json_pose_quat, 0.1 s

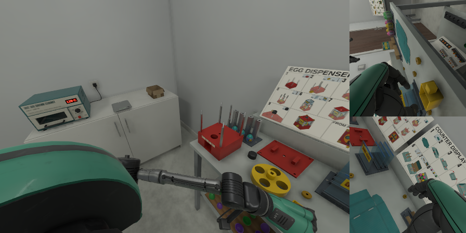R 458 -438 1085, 0 1 -100, 97 26 0, 96, tips 15 -12 123, 21 106 124, 4 106 125, -13 107 122, -28 104 102. L 444 -32 876, 80 -20 -57, 24 97 -1, 20, tips 15 -23 124, 15 -71 125, 6 -44 74, -10 -41 66, -21 -39 60. Base. Head 45 26. Camera 120 65 1323, 57 64 -51, 71 -70 -9
{"right": {"position": [0.458, -0.438, 1.085], "rotation": [0.002, -0.608, -0.794, -0.002], "gripper": 0.096, "thumb": [0.015, -0.012, 0.123], "index": [0.021, 0.106, 0.124], "middle": [0.004, 0.106, 0.125], "ring": [-0.013, 0.107, 0.122], "little": [-0.028, 0.104, 0.102]}, "left": {"position": [0.444, -0.032, 0.876], "rotation": [0.462, 0.104, 0.879, -0.060], "gripper": 0.020, "thumb": [0.015, -0.023, 0.124], "index": [0.015, -0.071, 0.125], "middle": [0.006, -0.044, 0.074], "ring": [-0.010, -0.041, 0.066], "little": [-0.021, -0.039, 0.060]}, "base": [0.000, 0.000, 0.000], "head": [0.792, 0.453]}

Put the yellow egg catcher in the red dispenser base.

{"right": {"position": [0.457, -0.437, 1.085]}, "left": {"position": [0.442, -0.036, 0.864], "rotation": [0.464, 0.113, 0.876, -0.065], "thumb": [0.014, -0.022, 0.124]}}
